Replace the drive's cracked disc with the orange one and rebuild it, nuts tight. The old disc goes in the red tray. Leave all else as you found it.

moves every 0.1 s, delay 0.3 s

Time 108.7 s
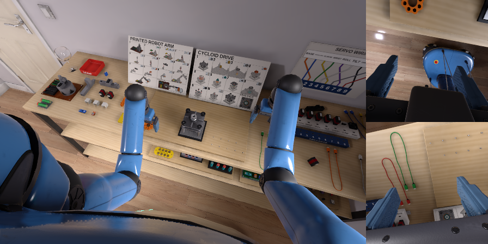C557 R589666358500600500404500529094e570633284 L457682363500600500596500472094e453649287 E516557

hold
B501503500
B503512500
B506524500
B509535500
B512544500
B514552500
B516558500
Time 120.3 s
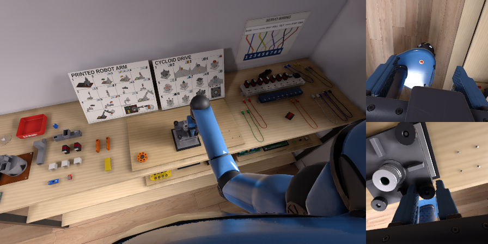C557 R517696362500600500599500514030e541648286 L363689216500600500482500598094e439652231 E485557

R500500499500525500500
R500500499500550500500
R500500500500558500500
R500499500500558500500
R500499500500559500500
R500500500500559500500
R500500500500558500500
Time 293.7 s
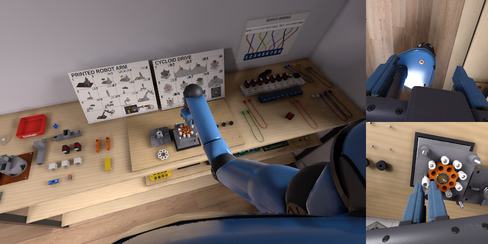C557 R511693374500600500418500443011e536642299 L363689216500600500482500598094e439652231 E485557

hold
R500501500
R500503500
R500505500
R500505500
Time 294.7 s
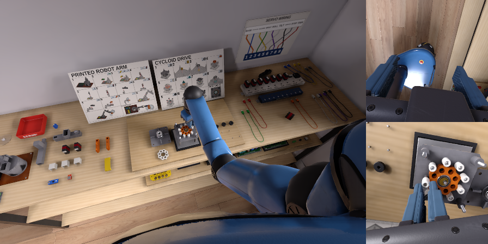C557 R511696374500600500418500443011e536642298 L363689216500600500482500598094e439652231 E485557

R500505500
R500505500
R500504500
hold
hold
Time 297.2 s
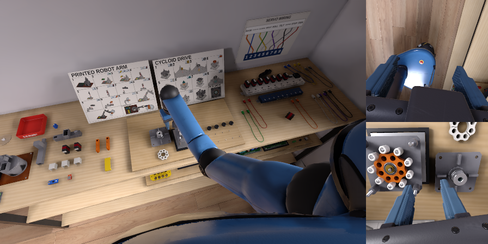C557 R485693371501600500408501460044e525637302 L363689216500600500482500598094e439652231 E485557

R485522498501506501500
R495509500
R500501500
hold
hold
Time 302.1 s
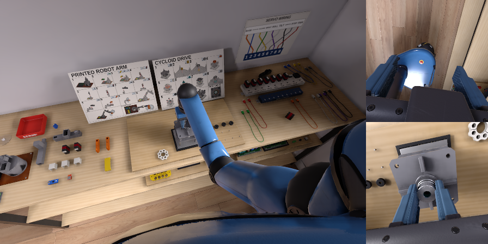C557 R504688370500600500403500475029e534643297 L363689216500600500482500598094e439652231 E485557

R500505500
R500505500
R500505499
R500505499
hold
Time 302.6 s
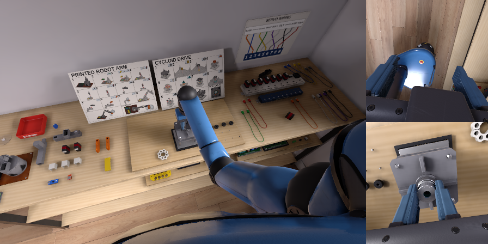C557 R504692370500600500403500474029e534643296 L363689216500600500482500598094e439652231 E485557

hold
R500499500
hold
hold
hold
R500500500500500500515
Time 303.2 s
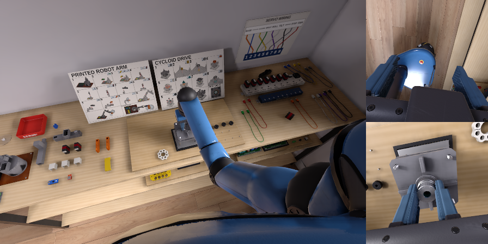C557 R504693370500600500403500474029e534643296 L363689216500600500482500598094e439652231 E485557

hold
hold
hold
hold
hold
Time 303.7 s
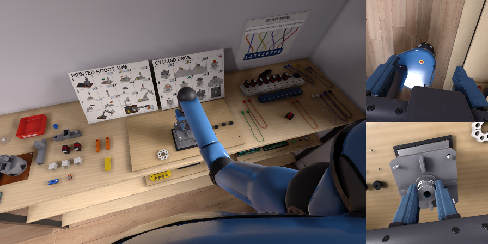C557 R504693370500600500403500474029e534643296 L363689216500600500482500598094e439652231 E485557

R500496499
R500488499
R507483503500496500500
R522487510500486500500
R535495515500478500492
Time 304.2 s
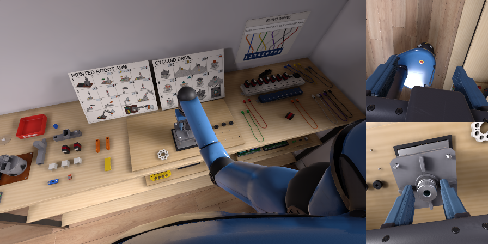C557 R504692369500600500403500474044e534643296 L363689216500600500482500598094e439652231 E485557

R541506517500476500500
R540516517500476500500
R536525515500476500500
R531531513500475499500
R527536511501475499500
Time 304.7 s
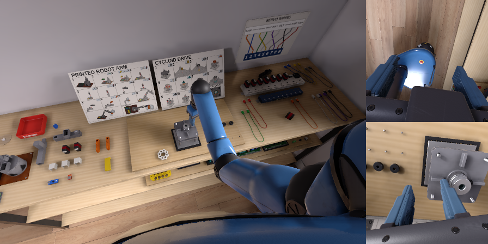C557 R520689376500600500417500445044e538643299 L363689216500600500482500598094e439652231 E485557

R524537510501476500500
R519538508501476500500
R513532505501479500500
R506517502500489499500
hold
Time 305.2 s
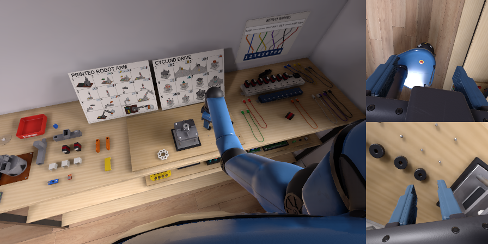C557 R536708383500600499451499413036e544641303 L363689216500600500482500598094e439652231 E485557

R499500500501500500500
hold
hold
R500504499
R500509499
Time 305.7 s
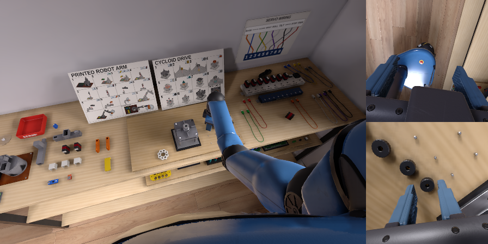C557 R538715384500600500464500407036e545639306 L363689216500600500482500598094e439652231 E485557

R500511500
R500510500
R500506500
hold
hold
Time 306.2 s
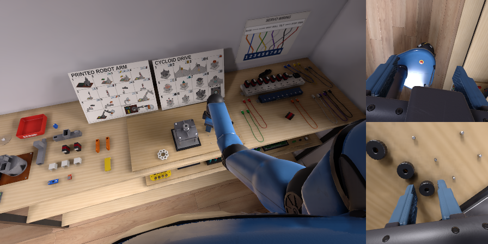C557 R538719383500600500464500407036e545639306 L363689216500600500482500598094e439652231 E485557

R500500499500500500464
hold
hold
hold
hold
hold
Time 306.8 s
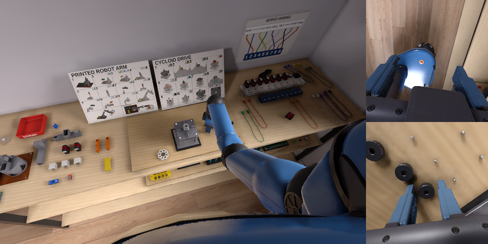C557 R538720383500600500464500407036e545639307 L363689216500600500482500598094e439652231 E485557

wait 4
R501500501
hold
hold
hold
R500496500
R499490499500496500500
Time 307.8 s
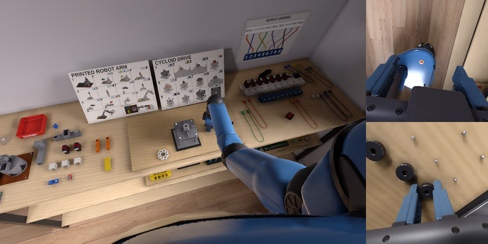C557 R538720384500600500464500407023e545639307 L363689216500600500482500598094e439652231 E485557

R495478494500478500500
R489468487500459500500
R485465482500450500500
R483465479499448500500
R481466477499448500500
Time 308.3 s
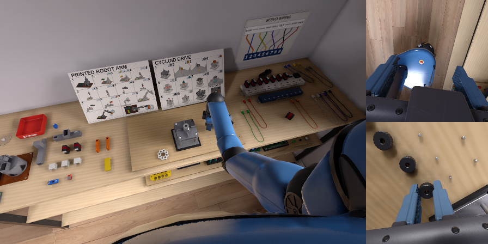C557 R536713382500600500486500401023e545640304 L363689216500600500482500598094e439652230 E485557

R480469477499449500500
R477473475499449500500
R476478473499448500500
R478489474500448500500
R482499478500452500500
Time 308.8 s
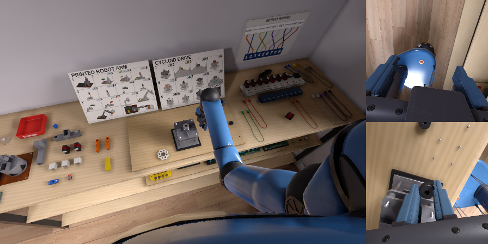C557 R526694370500600500575500433023e543646293 L363689216500600500482500598094e439652231 E485557

R489502487499470500500
hold
hold
hold
hold
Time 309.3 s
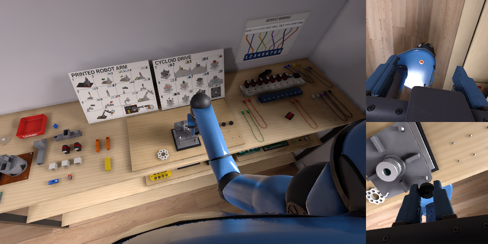C557 R517690360500600500600500503023e541648285 L363689216500600500482500598094e439652231 E485557

R500501502
R500502503
R500503504
R500503505
R500503504
